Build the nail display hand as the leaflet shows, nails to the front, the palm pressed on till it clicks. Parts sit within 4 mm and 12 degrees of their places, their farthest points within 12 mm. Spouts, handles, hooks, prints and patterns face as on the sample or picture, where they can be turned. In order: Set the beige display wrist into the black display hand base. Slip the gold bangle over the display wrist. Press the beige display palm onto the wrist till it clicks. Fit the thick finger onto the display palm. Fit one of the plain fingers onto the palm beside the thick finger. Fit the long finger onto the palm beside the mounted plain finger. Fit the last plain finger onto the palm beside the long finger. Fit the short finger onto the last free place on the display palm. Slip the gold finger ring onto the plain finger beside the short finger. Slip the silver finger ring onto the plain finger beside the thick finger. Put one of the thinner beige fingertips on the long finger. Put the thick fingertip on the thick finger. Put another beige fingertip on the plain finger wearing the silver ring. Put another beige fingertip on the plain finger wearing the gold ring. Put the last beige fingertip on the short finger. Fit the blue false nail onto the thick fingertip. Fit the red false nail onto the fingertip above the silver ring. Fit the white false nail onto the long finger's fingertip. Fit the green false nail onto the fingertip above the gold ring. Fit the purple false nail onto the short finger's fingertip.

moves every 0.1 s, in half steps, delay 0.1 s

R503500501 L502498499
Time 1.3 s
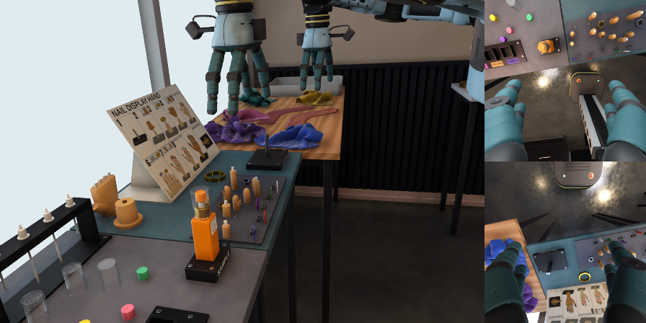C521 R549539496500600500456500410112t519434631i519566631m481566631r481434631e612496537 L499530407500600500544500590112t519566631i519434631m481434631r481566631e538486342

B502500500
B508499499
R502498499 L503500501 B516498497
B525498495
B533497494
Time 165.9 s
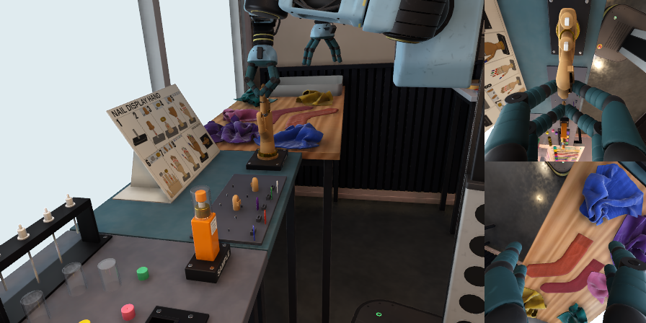C521 R576539613500600500404500472112t519434631i519566631m481566631r481434631e649497594 L512549520490596475597503475011t519513630i519486631m481495627r481504627e517487457

hold
L502508498
L502512498
L502516496
L500514496500502500500
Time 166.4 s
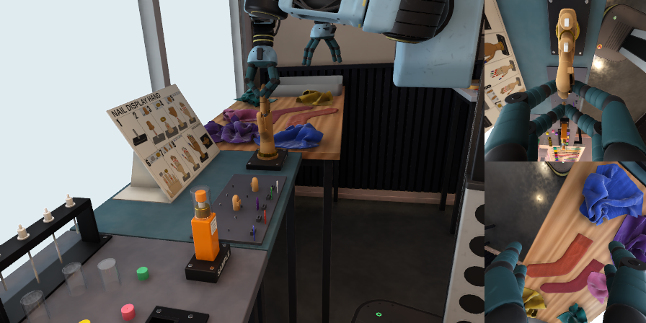C521 R576539613500600500404500472112t519434631i519566631m481566631r481434631e649497594 L512550520490596475597503474011t519513630i519486631m481495627r481504627e517487457

L500514496
hold
hold
L500508496t500470481i500544465
L500504496t500476487i500536476m500527481r500473481
L500502496t500492497i500514495m500510495r500490495
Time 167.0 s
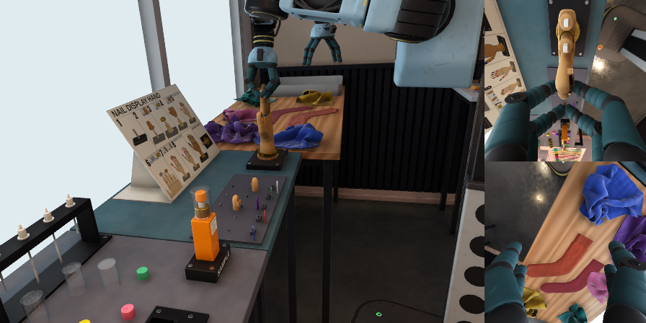C521 R576539613500600500404500472112t519434631i519566631m481566631r481434631e649497594 L512550520490597476596504474011t518513629i519486631m481495627r481504627e517487457

Lt500501500i500499500m500499500r500501500
Lt500503500i500497500m500497500r500503500
Lt500504500i500496500m500496500r500504500
hold
hold
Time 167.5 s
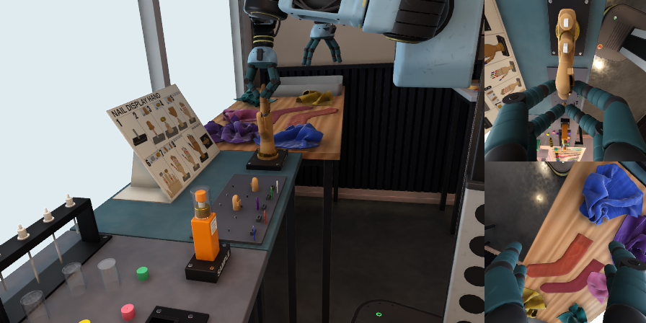C521 R576539613500600500404500472112t519434631i519566631m481566631r481434631e649497594 L512550520490596476596503474018t518517630i519483631m481492627r481508628e517487457

Lt500501501i500498500m500494502r500507502
L502496496t500501501m500492503r500509503
L502484496t500501501m500491503r500509503
L502470496t500501501i500499500r500506502
L500454498t500501500m500496501r500504501
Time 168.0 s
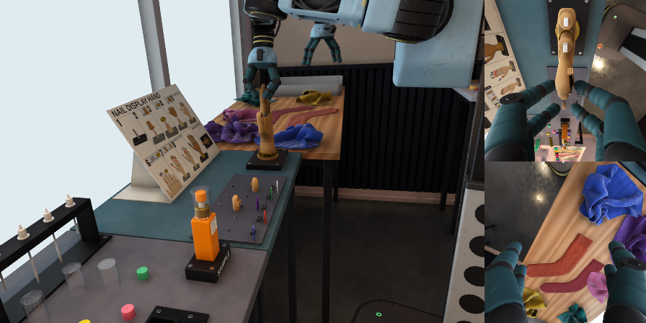C521 R576539613500600500404500472112t519434631i519566631m481566631r481434631e649497594 L512550520490596475596503474023t518519631i519480631m481484630r481516630e517487457

L500450496t500502500i500498500m500496500r500504500
L498460486t500502500m500497500r500503500
L497482474500502500500
L490510450500504500500
L486534430500506498500
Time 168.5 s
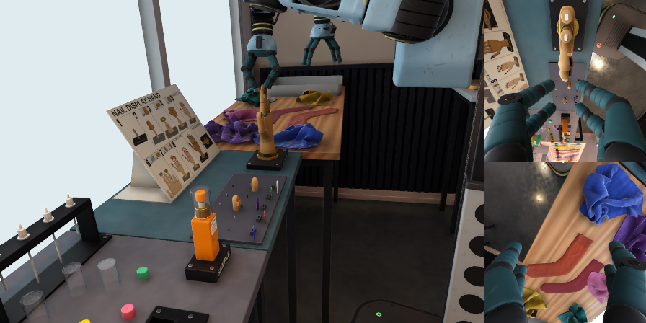C521 R576539613500600500404500472112t519434631i519566631m481566631r481434631e649497594 L512542518490596475596503473027t518522631i519478631m481479631r481522631e517483455

L479554411500506498500
L479570401500508498500
L479578399500508498500
L479584399498508498500e482524421
L479586403498508496500e486530420
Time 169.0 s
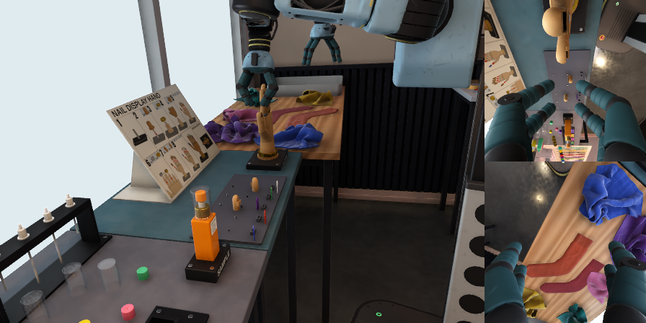C521 R576539613500600500404500472112t519434631i519566631m481566631r481434631e649497594 L508553501489597476595503468027t518522631i519478631m481478631r481522631e511487438

L481588405498508496500e490532426
L481592407500508498500e494538428
L481594411500508498500e498538434
L483594418500506498500e500538448
L488588432500506498500
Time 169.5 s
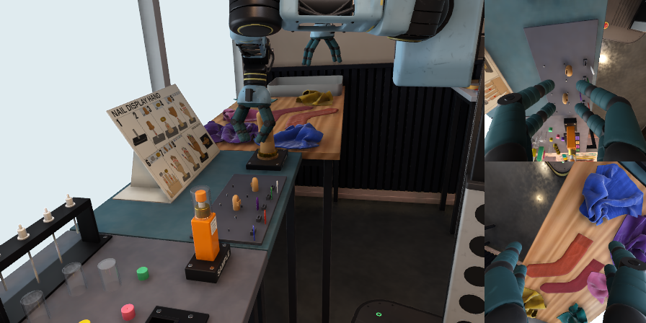C521 R576539613500600500404500472112t519434631i519566631m481566631r481434631e650497594 L503573481490597476593501462027t518522631i519478631m481478631r481522631e508494421

L493574452
L495556472
L498530486
hold
hold
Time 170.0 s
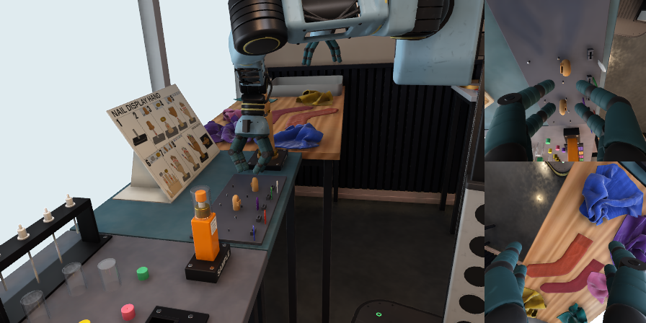C521 R576539613500600500404500472112t519434631i519566631m481566631r481434631e650496594 L501588471490597477592500460027t518522631i519478631m481478631r481522631e509500416

L502500498
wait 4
L502498500
hold
hold
L500500498
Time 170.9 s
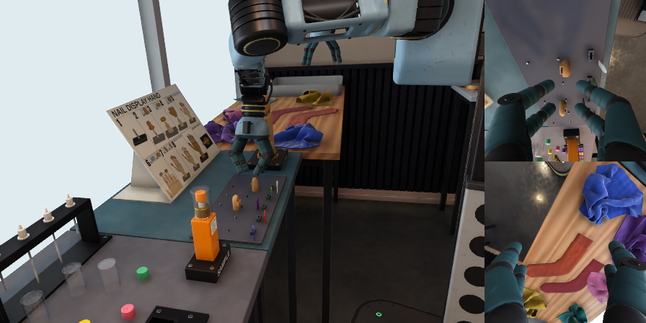C521 R576539613500600500404500472112t519434631i519566631m481566631r481434631e650496594 L501588471490597477592500460027t518522631i519478631m481478631r481522631e509500416

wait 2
L502514498
L502528498
L502540498
L502542498
L502540498
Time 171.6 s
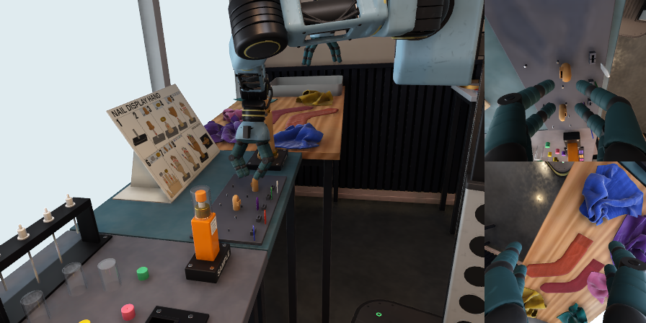C521 R576539613500600500404500472112t519434631i519566631m481566631r481434631e650496594 L501592471490597476592500460027t518522631i519478631m481478631r481522631e509502417

L500536498
L500524498
hold
hold
Lt500495500i500505500m500505500r500495500
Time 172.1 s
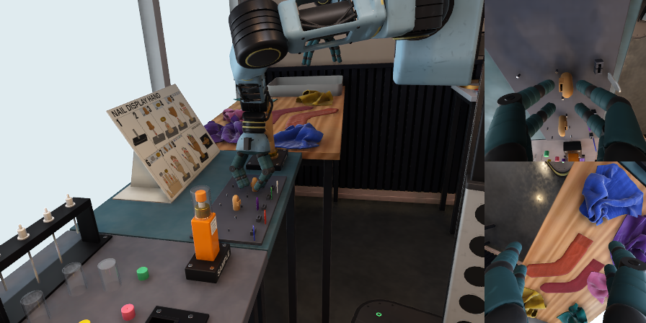C521 R576539613500600500404500472112t519434631i519566631m481566631r481434631e650496594 L501599471490597476592500460027t518522631i519478631m481478631r481522631e509505419

Lm500510500r500490500
Lt500495500i500505500m500506500r500496500
Lt500495500i500505500m500504500r500495500
Lt500495500i500505500m500503500r500497500
Lt500499500i500501500m500501500r500499500
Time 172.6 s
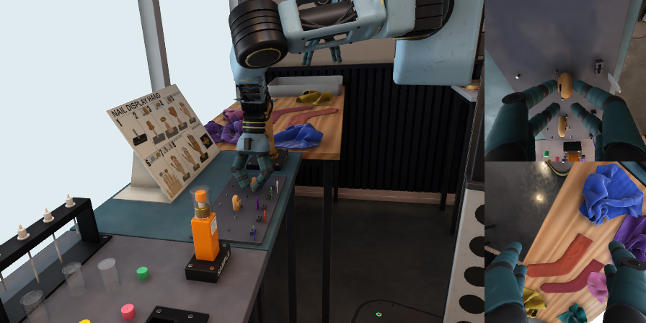C521 R576539613500600500404500472112t519434631i519566631m481566631r481434631e650496594 L501599471490597477592500460018t518517631i519483631m481485631r481516631e509505419

Lt500488494i500520491m500518492r500482492
Lt500477487i500535478m500532479r500467479
Lt500473484i500540472m500535474r500465474
Lt500476486i500538473m500528479r500472479
Lt500474485i500541470m500530477r500469477
